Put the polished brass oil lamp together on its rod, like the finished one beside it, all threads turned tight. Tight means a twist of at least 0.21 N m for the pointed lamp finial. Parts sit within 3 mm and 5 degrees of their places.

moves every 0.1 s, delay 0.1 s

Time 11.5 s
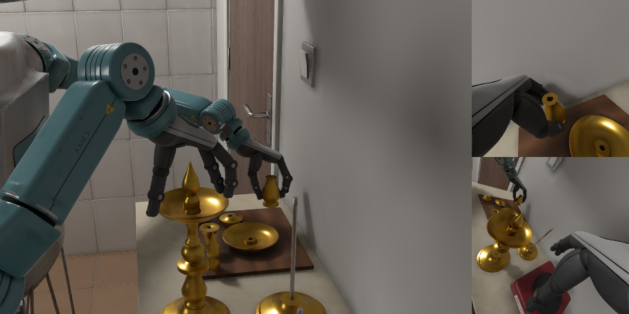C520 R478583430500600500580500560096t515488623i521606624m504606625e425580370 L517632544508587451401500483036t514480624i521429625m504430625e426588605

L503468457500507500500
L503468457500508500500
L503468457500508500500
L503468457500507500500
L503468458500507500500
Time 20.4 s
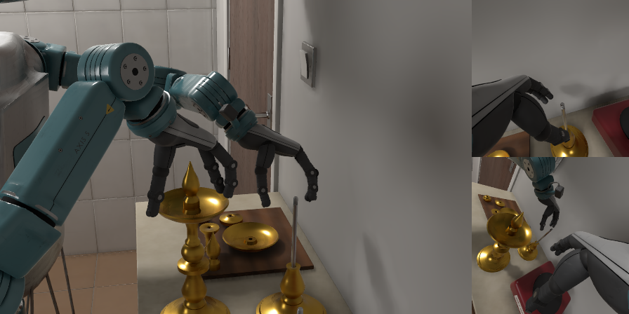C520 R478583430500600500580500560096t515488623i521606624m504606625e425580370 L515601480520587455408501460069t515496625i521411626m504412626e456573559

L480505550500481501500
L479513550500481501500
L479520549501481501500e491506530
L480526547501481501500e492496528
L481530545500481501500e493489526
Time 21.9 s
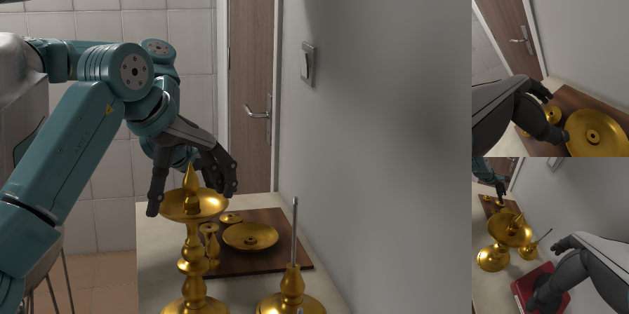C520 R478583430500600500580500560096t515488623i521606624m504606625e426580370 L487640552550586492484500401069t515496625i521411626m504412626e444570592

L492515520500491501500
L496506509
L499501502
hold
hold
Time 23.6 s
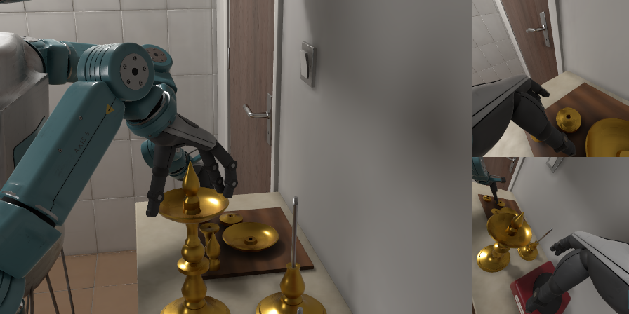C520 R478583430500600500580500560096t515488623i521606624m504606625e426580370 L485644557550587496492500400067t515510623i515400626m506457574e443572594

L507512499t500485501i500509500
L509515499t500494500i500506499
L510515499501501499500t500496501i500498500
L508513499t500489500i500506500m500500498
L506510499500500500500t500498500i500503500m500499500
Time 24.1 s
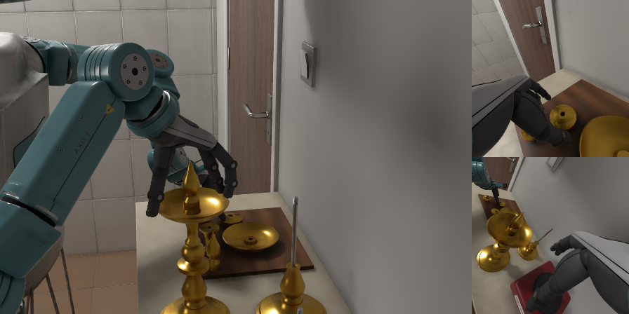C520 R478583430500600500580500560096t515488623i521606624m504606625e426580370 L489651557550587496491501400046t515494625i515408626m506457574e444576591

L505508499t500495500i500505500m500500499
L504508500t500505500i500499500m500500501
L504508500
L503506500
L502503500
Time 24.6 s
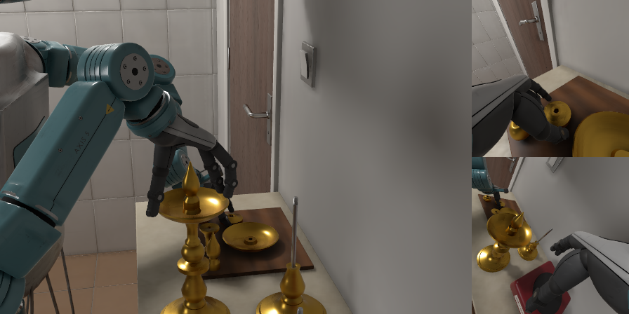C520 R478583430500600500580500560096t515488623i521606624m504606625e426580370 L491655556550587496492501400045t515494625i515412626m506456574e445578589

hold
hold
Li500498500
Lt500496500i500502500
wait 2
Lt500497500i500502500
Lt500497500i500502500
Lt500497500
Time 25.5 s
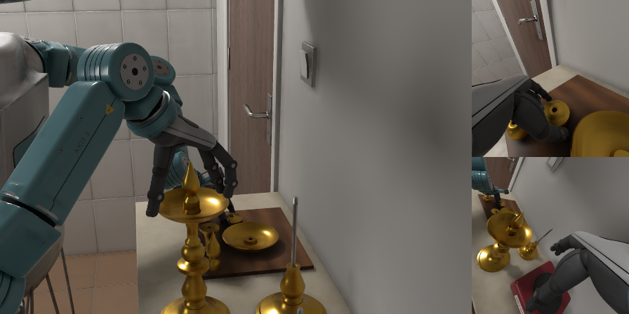C520 R478583430500600500580500560096t515488623i521606624m504606625e426580370 L492655556550587496492500400038t515489625i515415626m506456574e445578589

Lt500497500i500502500
Lt500497500i500502500
Lt500497500i500502500
Lt500497500i500502500
Lt500497500i500503500
Lt500501500
Li500504500
Lt500496499i500504499
Lt501486498i501512498m500500497
Lt502478496i502519496
L501490498500501500500t501478496i502520496m500500497
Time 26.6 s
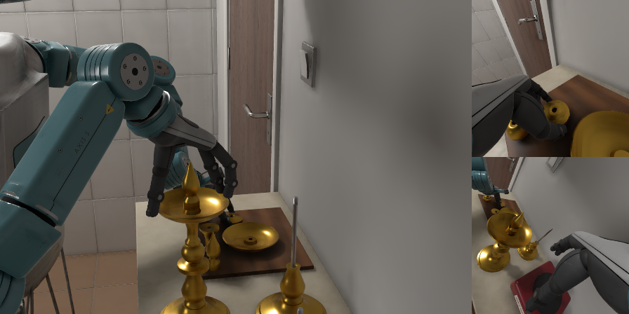C520 R478583430500600500580500560096t515488623i521606624m504606625e426580370 L492655556550587496492500400031t515485624i515421625m506456572e445578589

L501477497500502500500t501476496i502523496m500500497
L504469491500505499500m500500497
L506469482500509500500m500500497
L509471474500514500500t503477495m500500497
L511472469500518500500
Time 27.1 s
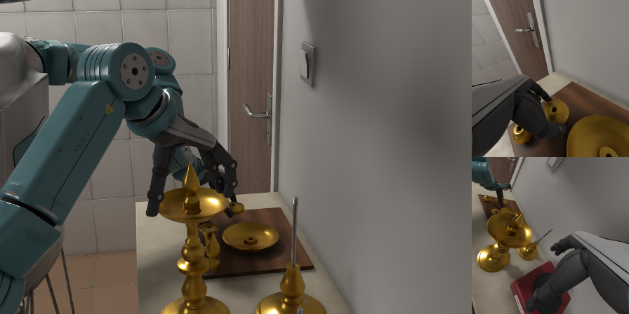C520 R478583430500600500580500560096t515488623i521606624m504606625e426580370 L494643551549587491482500402030t514484624i515421625m506456568e446570590

L511472467500519500500m500500497
L512472466500519500500
L512472465500519500500m500500497
L512472466500519500500
L512472466500519500500e504478493
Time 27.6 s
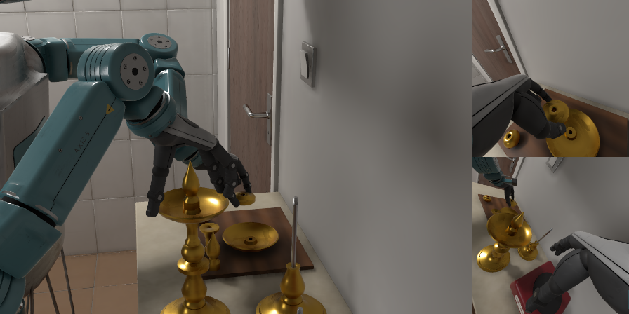C520 R478583430500600500580500560096t515488623i521606624m504606625e426580370 L499629533543587475450501414030t515483624i515421625m506456564e449561586

L512472466499519500500m500499499
L512472466499519500500
R500500500 L512472466500519500500
L513472466500519500500
L513472466500519500500
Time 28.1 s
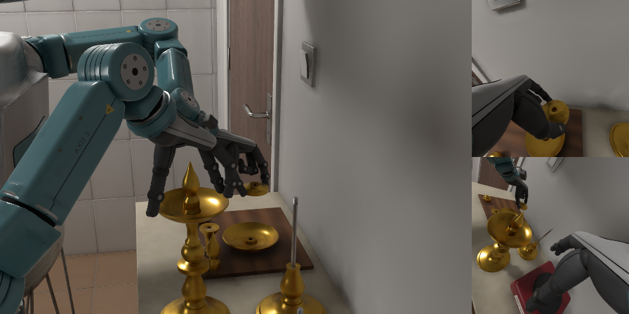C520 R478583430500600500580500560096t515488623i521606624m504606625e426580370 L506613512530587461421500439031t515483624i515420625m506455563e451551582

L513472466499519499500
L513472466499519499500
L513472466500519500500
L513472465500519500500
L513474464499519500500
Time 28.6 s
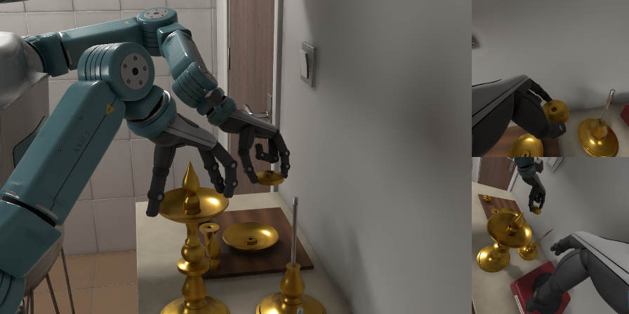C520 R478583430500600500580500560096t515488623i521606624m504606625e426580370 L512599493515587453405500469031t515483624i515420625m506455562e452545575

L513476464499519499500
L514484463500519499500
L514492461500519500500
L512502465500516500500
L510509472500512499500
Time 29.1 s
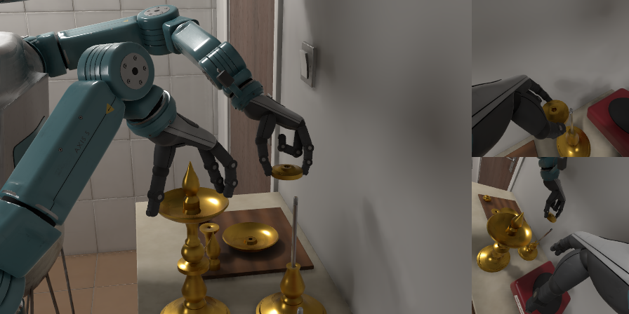C520 R478583430500600500580500560096t515488623i521606624m504606625e426580370 L518592475500587450400500500031t515483624i515420625m506455562e456546560

L506509484500507499500
L502504494
hold
hold
hold
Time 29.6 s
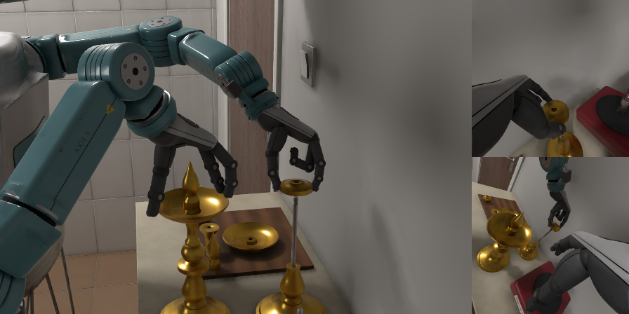C520 R478583430500600500580500560096t515488623i521606624m504606625e426580370 L520595469496587450400500508031t515483624i515420625m506455562e456549556

L501501500499500500500
L501503500
L501504500
L500504500
L499504500
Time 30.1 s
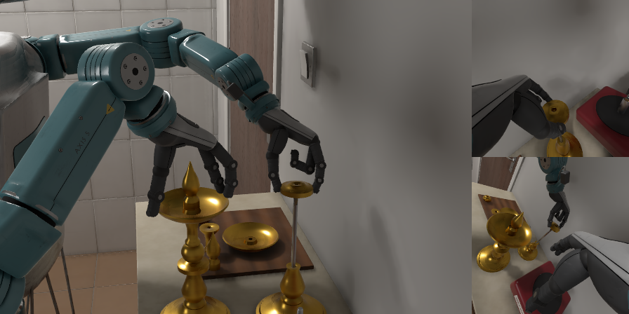C520 R478583430500600500580500560096t515488623i521606624m504606625e426580370 L521597469496586449400501508031t515483624i515420625m506455562e457550556

L499504500e500498499
L500504501
L500503500
hold
hold
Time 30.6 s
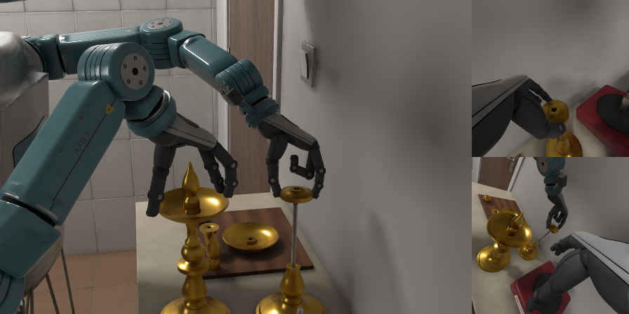C520 R478583430500600500580500560096t515488623i521606624m504606625e425580370 L521599469496586450400500508031t515483624i515420625m506455562e457550556

hold
L500502500501500499500
L500505500
L499507500
L500506501
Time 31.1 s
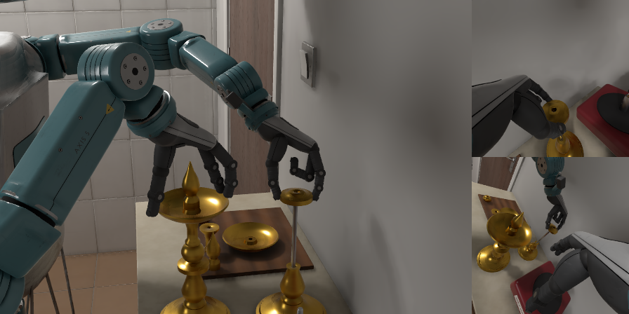C520 R478583430500600500580500560096t515488623i521606624m504606625e425580370 L520601469497587450400501508031t515483624i515420625m506455562e457551556

L500503501
hold
L500499500
hold
hold
L500515500
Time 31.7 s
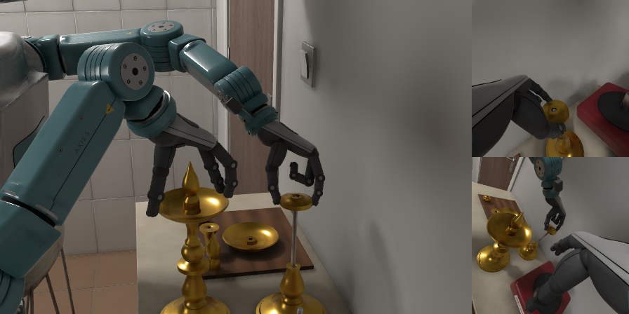C520 R478583430500600500580500560096t515488623i521606624m504606625e425580370 L520602469497587450400501508031t515483624i515421625m506455562e457552556

L500531500
L500543500
L500545500
L500545500
L500540500
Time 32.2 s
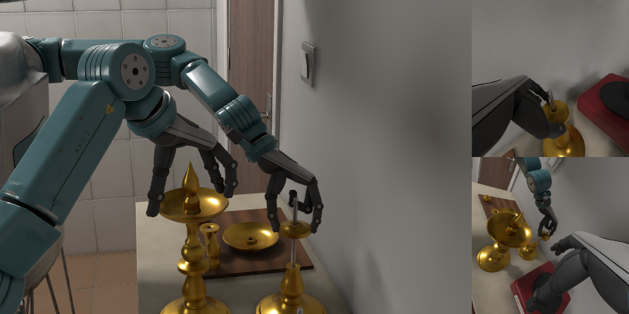C520 R478583430500600500580500560096t515488623i521606624m504606625e425580370 L521623469497587450400501508031t515484624i515421625m506455562e457563554

L500529500
L500518500
L500508500
hold
L500500501
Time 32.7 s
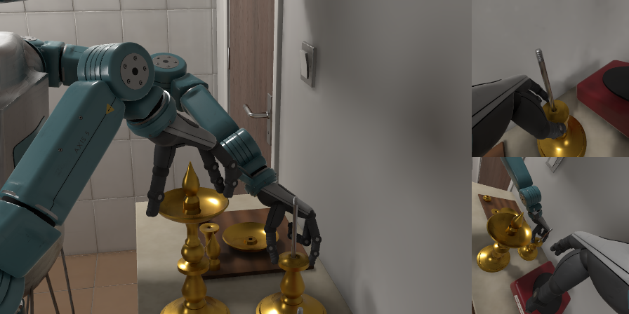C520 R478583430500600500580500560096t515488623i521606624m504606625e425580370 L521632470497587450400501508031t516484624i515420626m506455562e457569552

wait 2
L500501500t501488499i501512499
Lt499500500i500501500
Lt500501500i500499500
Lt500501500i500499500
Lt500502500i500498500
Lt500502500i500498500
Lt500509500i500491500m500501504
Lt500508500i500494500m500501506
Lt500506500i500497500m500500507
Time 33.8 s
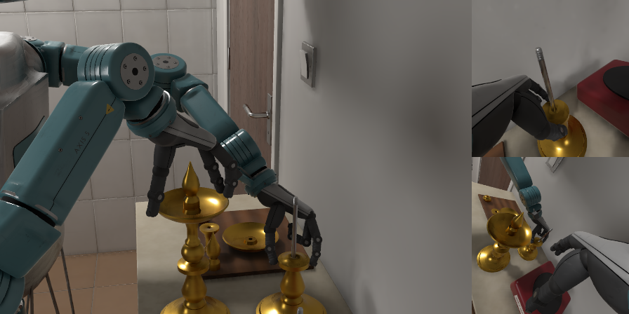C520 R478583430500600500580500560096t515488623i521606624m504606625e425580370 L521632470497587450400501508044t515493625i515412626m506456566e457569552

Lt500502500m500500506
L501497507m500500506
L502493521
L504487528500498500500
L507480525500495500500
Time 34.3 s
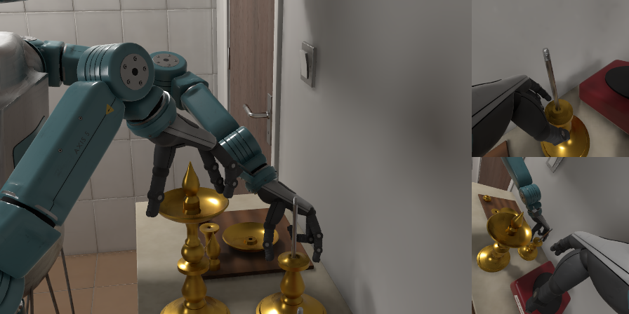C520 R478583430500600500580500560096t515488623i521606624m504606625e425580370 L521630475497587450400501508046t515495625i515412626m506456574e457567558

L504474515500490500500
L496470507500485501500
L484471507500482501500
L472474514500481500500
L465481522500481499500e495484523
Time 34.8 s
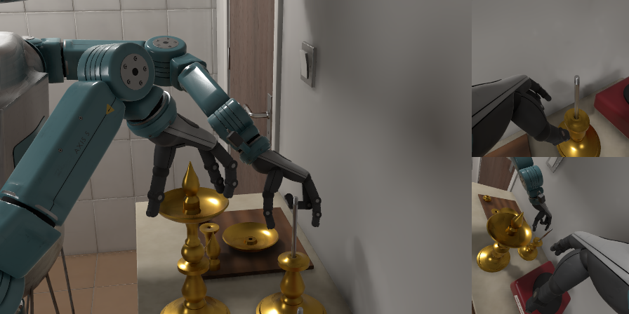C520 R478583430500600500580500560096t515488623i521606624m504606625e425580370 L517615483510587451402501481046t515495625i515412626m506456574e456559566

L463490528500481500500
L465500533500481501500
L469507536500480501500
L471513539500480501500
L473517541500481501500
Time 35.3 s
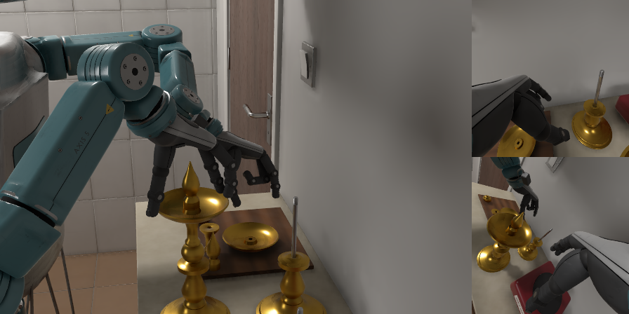C520 R478583430500600500580500560096t515488623i521606624m504606625e425580370 L502614498526586456413501451046t515495625i515412626m506456574e453557578

L474520542501481501500
L475522543501480501500
L475523543501480501500
L475523543500480501500
L475523543500480501500e491512515
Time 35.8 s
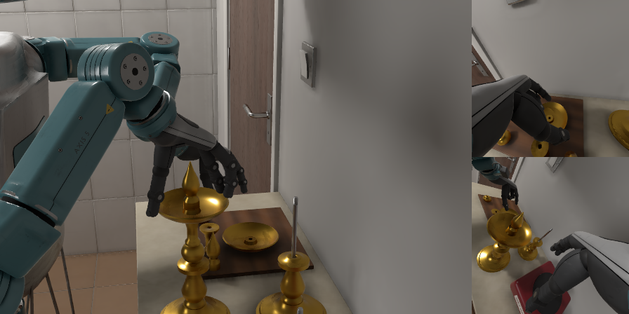C520 R478583430500600500580500560096t515488623i521606624m504606625e425580370 L489623521539586468435501424046t515495625i515412626m506456574e448565587

L476522543500480501500e493504512
L476522543501481501500e493503511
L476521543501481501500e493502510
L476521543500480501500e491505512
L477521542500480500500
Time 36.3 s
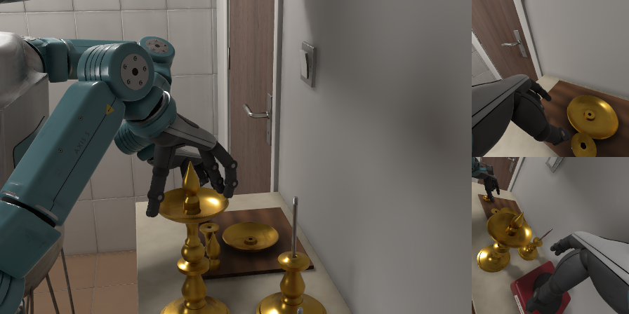C520 R478583430500600500580500560096t515488623i521606624m504606625e426580370 L476636547548586484469500405045t515495625i515412626m506456574e444567594

L479520538500482500500
L482516532500485500500
L488510522500490501500
L494505510501495501500
hold
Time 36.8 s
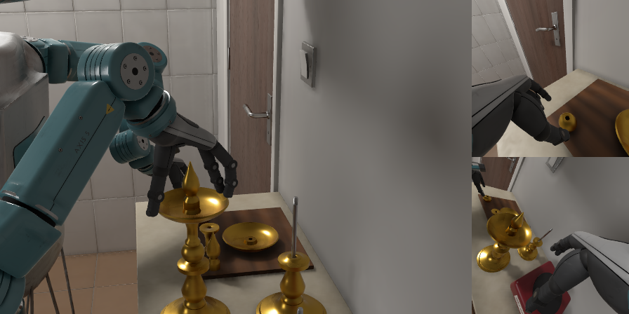C520 R478583430500600500580500560096t515488623i521606624m504606625e426580370 L468642561550586495491500400045t515495625i515412626m506456574e438572600

hold
hold
hold
Lt500501500i501497500m500500504
Lt500507500i502491500m499497520
Lt500513499i505486499m498477542
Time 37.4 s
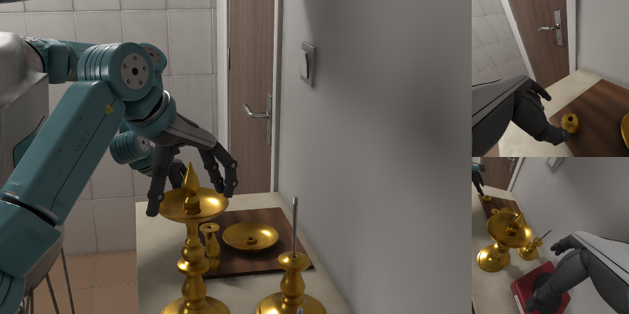C520 R478583430500600500580500560096t515488623i521606624m504606625e426580370 L468643561550587496492501400049t515496625i516409626m506457581e438572600

Lt500515499i505486499m498446545
Lt500511498m499447529
Li502496499m500462509
Lm500482500
Lt500501500
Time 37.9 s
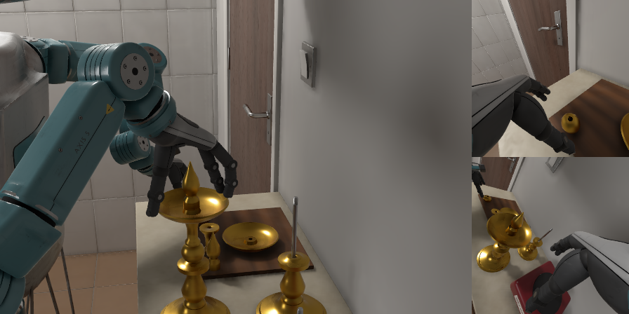C520 R478583430500600500580500560096t515488623i521606624m504606625e426580370 L468643561550586496492501400096t515512623i521395624m504398626e438572600

hold
hold
L501500496t500488501i500510501m500506500
L503502493499500500500t500484501i500516501m500512500
L505506493t500485501i500515501m500512500
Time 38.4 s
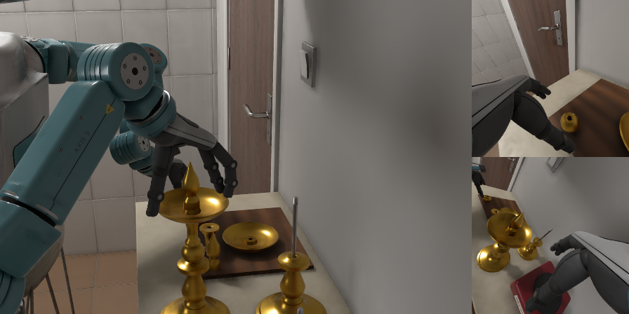C520 R478583430500600500580500560096t515488623i521606624m504606625e426580370 L469643559550586496492500400080t515500624i521407625m504403625e439572599

L506509495t500488500i500513500m500512500
L507510497t500494500i500506500m500512500
L507511498t500495500i500505500m500511500
L506510499t500496500i500503500m500505500
L505509500t500498500i500502500m500499500
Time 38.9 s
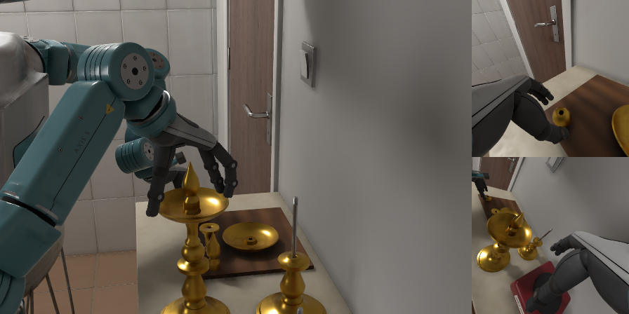C520 R478583430500600500580500560096t515488623i521606624m504606625e426580370 L472649558550586495492500400058t515490624i521417625m504417625e441575596

L504507500t500491500i500507500m500501500
L503506500t500499500i500501500m500501500
L503506500t500493500i500505500m500505500
L503506500t500503500i500497500m500501500
L503505499
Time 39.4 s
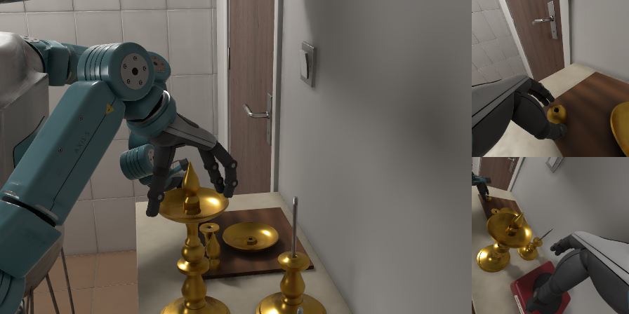C520 R478583430500600500580500560096t515488623i521606624m504606625e426580370 L474652558550586495492500400051t515486624i521420625m504419625e441577595

L503505500
L503504500
L502504500
hold
hold
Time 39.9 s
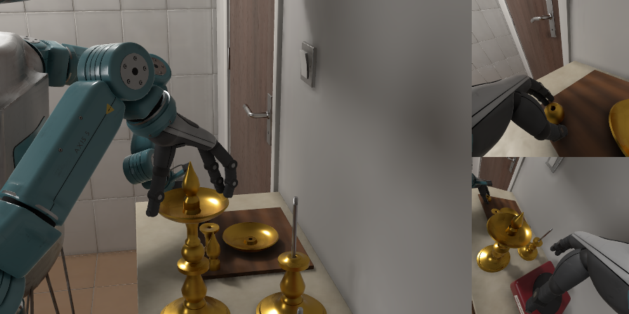C520 R478583430500600500580500560096t515488623i521606624m504606625e426580370 L475654558550586495491500400055t515488624i521418625m504418625e441578594

L500500500
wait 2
Lt500495500i500505500m500505500
hold
Lt500495500i500505500m500505500
Lt500496500i500505500m500505500
Lt500496500i500505500m500505500
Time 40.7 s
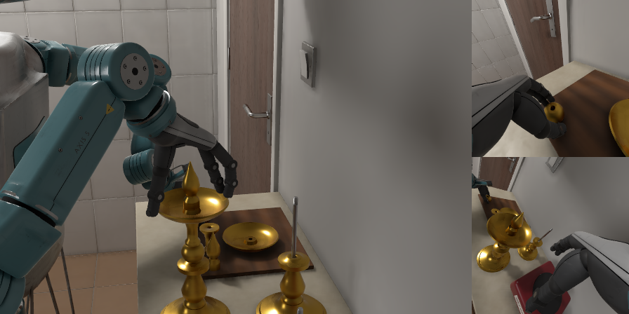C520 R478583430500600500580500560096t515488623i521606624m504606625e426580370 L475654558550586495492500400044t515483624i521424625m504424625e441578594

Lt500496500i500505500m500505500
Lt500496500i500505500m500505500
Lt500496500i500505500m500505500
Lt500495499i500503499m500501499
Lt501485497i500508498m500504498
Lt502475493i499514496m500507497
Lt502474493i499516496m500508498
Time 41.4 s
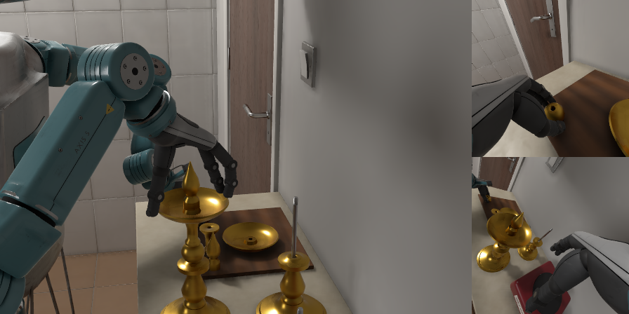C520 R478583430500600500580500560096t515488623i521606624m504606625e426580370 L475654558550586495492500400034t516478624i521429625m504429625e441578594

L501493499t502474492i499518495m500510497
L501480497500501500500t502475493
L505471492500504500500
L508469484500508500500m501509497
L514471474500512500500
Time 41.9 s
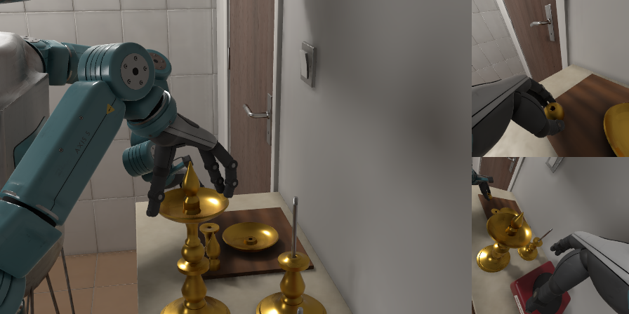C520 R478583430500600500580500560096t515488623i521606624m504606625e426580370 L476646555550587493488499401033t515478624i521430625m503430625e442572595

L518471466500516500500
L521470462500518500500
L522470460500519500500e512476484
L522470460500519500500e511474483
L522469460500519500500e508478486
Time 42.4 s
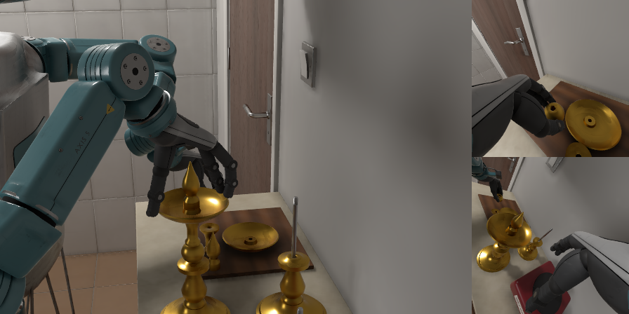C520 R478583430500600500580500560096t515488623i521606624m504606625e426580370 L486631536545587479459500409033t515478624i521430625m504430625e448561587

L521469460500519500500e506480488
L521470460500519499500e506479486
L522470460500520499500
L522470460500519500500
L522469460499519500500
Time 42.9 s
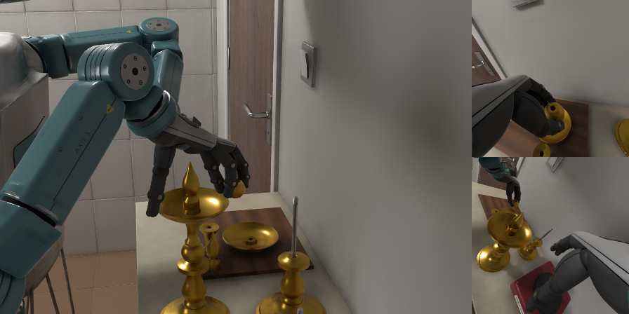C520 R478583430500600500580500560096t515488623i521606624m504606625e426580370 L497615515535587465430500429033t515478624i521430625m504430625e451551580

L522469460499519500500
L522469461500519500500
L522469460500519499500
L522470459499519499500
L523472460499519500500
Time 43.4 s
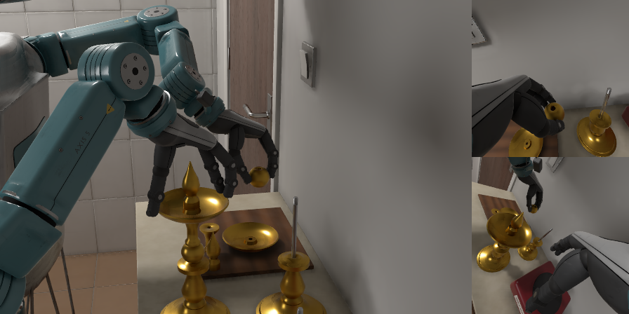C520 R478583430500600500580500560096t515488623i521606624m504606625e426580370 L508599493521587455410500457033t515478624i521430625m504430625e453544571

L523477460500519500500
L523486459500518500500
L521497463499515500500
L516507471499512499500
L510510482500507499500
